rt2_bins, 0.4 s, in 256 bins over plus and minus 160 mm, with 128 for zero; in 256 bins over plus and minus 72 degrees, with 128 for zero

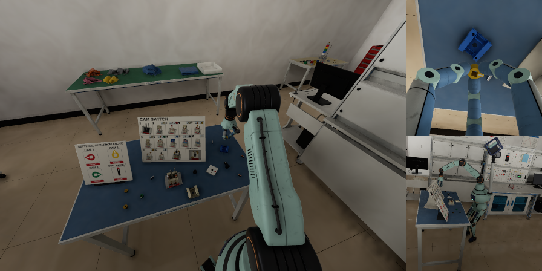R 499 -332 136, 1 -1 -100, 62 79 0, 13, tips 0 -14 147, 13 8 147, -12 7 146. Base. Camera 41 164 748, 61 -41 -68, -56 -83 0

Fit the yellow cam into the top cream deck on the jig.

0 125 213 133 128 128 86 255 128 128 128 128 128 128 128 128 128 128 128 128
